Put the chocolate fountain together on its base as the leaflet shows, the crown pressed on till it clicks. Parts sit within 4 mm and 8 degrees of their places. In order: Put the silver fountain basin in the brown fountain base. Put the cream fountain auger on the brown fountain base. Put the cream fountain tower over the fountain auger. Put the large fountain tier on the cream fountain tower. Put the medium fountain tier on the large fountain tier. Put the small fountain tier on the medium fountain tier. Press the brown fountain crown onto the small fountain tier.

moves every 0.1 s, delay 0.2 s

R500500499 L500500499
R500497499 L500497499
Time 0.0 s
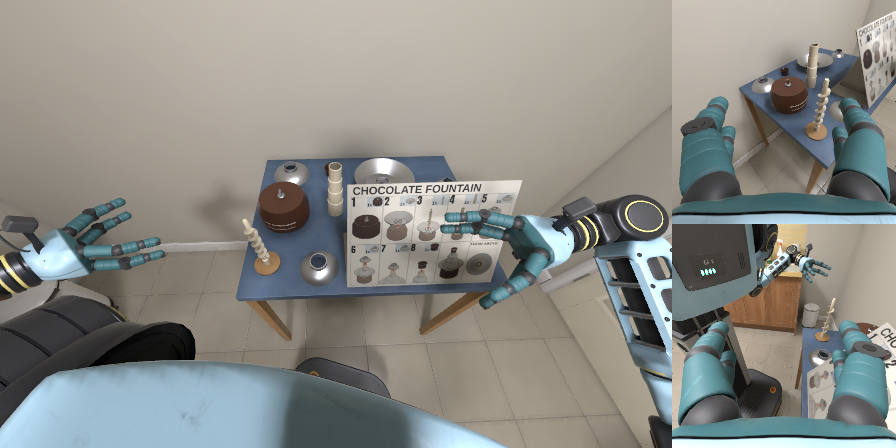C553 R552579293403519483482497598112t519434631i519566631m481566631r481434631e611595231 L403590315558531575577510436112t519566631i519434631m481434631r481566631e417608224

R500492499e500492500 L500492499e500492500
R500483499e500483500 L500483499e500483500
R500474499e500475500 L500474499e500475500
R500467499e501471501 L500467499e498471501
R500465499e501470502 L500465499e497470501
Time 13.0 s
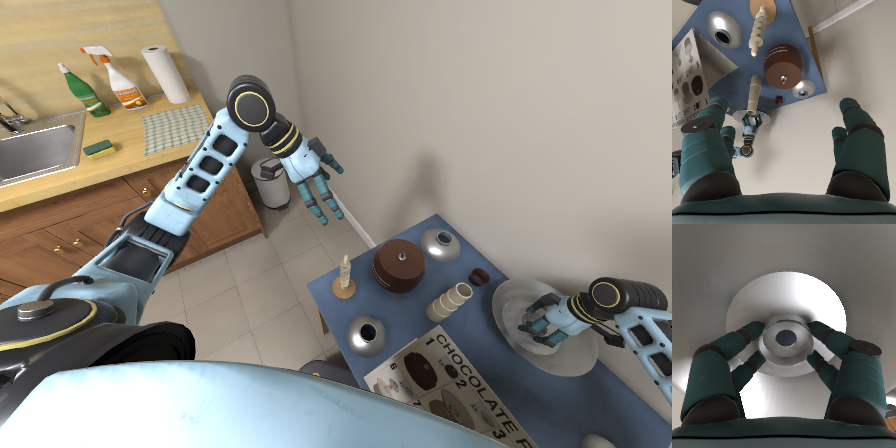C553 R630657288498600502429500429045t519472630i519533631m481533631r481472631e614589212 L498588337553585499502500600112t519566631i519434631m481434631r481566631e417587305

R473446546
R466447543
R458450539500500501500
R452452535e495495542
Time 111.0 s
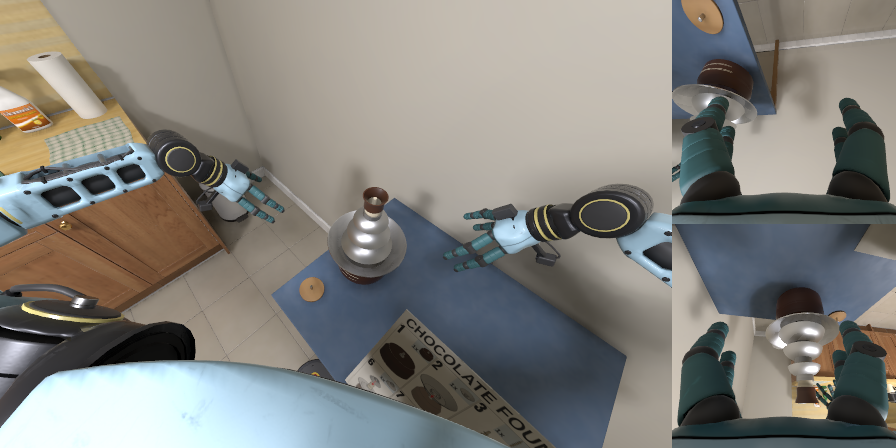C553 R573608319458585531440500420112t519434631i519566631m481566631r481434631e625563231 L453609353544585530442500582112t518566631i519434631m481434631r481566631e380553277

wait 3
R499500499
R498500499
hold
hold
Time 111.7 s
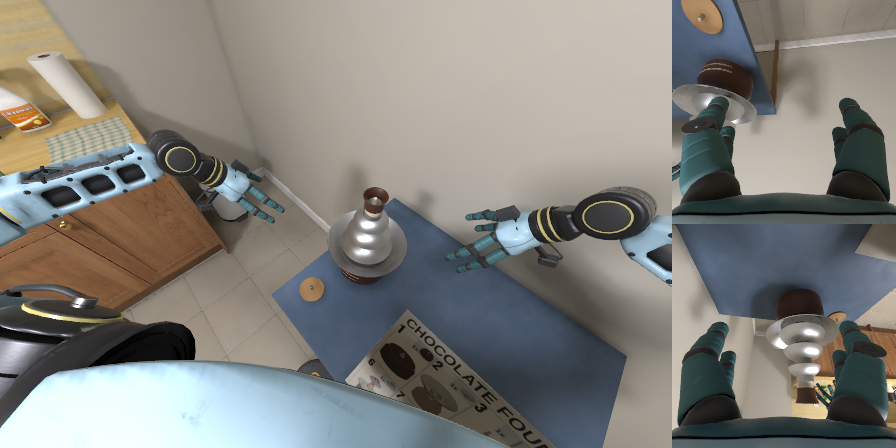C553 R574609319458585532440500420112t519434631i519566631m481566631r481434631e626562230 L453609352543585530442500582112t518566631i519434631m481434631r481566631e380553277

hold
hold
hold
hold
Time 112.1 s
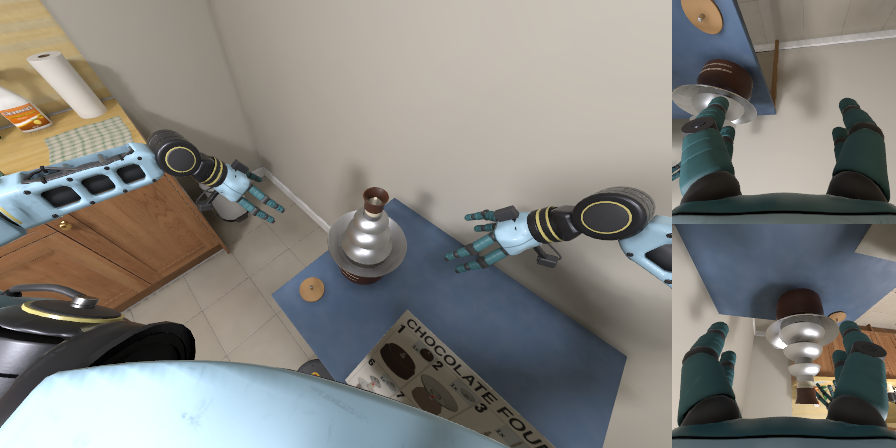C553 R573609319458585531440500420112t519434631i519566631m481566631r481434631e626562230 L453609352543585530442500582112t518566631i519434631m481434631r481566631e380553277

hold
hold
hold
hold
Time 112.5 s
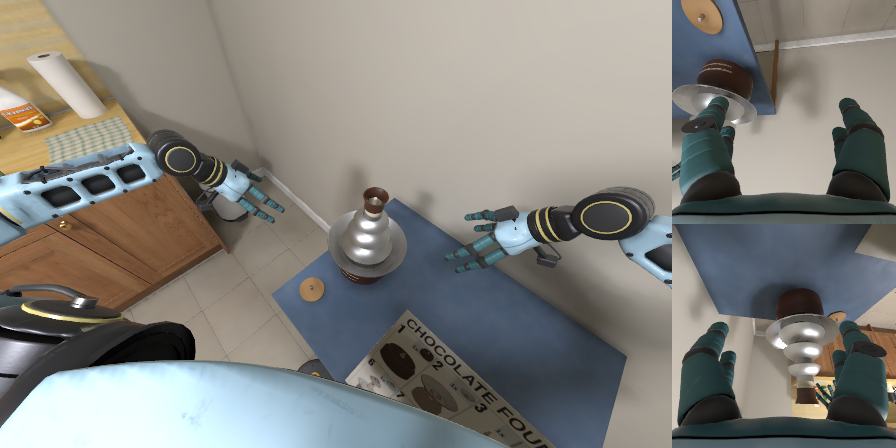C553 R573609319458585531440500420112t519434631i519566631m481566631r481434631e626562230 L453609352543585530442500582112t518566631i519434631m481434631r481566631e380553277

done
